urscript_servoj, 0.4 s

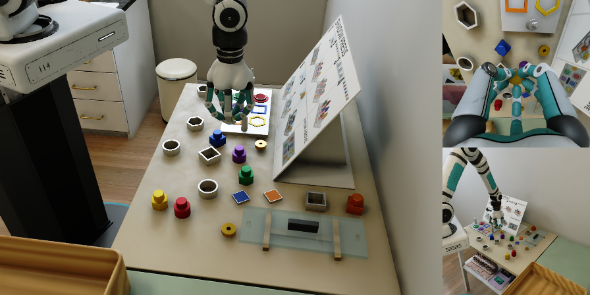R joints -26 32 119 -1 28 58, 465 200 899, 0 -1 -100, 86 -52 1, 24, tips 0 -18 144, 18 -6 144, 12 15 144, -12 18 145, -21 -8 145. Torso joints 745. Base. Camera 834 -488 1418, -39 68 -62, 87 49 -1
servoj([-0.4598, 0.5657, 2.0798, -0.0132, 0.4927, 1.0135])
rq_move(217)
set_thumb([0.000, -0.018, 0.144])
set_index([0.018, -0.006, 0.144])
set_middle([0.012, 0.015, 0.144])
set_ring([-0.012, 0.018, 0.145])
set_little([-0.021, -0.008, 0.145])
set_torso([0.745])
set_base([0.000, 0.000, 0.0000])

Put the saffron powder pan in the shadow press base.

servoj([-0.6276, 0.6496, 1.8922, -0.0026, 0.5956, 1.1306])
rq_move(241)
set_thumb([0.000, -0.008, 0.138])
set_index([0.001, 0.000, 0.134])
set_middle([0.000, 0.001, 0.134])
set_ring([-0.001, 0.002, 0.134])
set_little([-0.001, 0.000, 0.134])
set_base([0.000, 0.000, -0.0001])
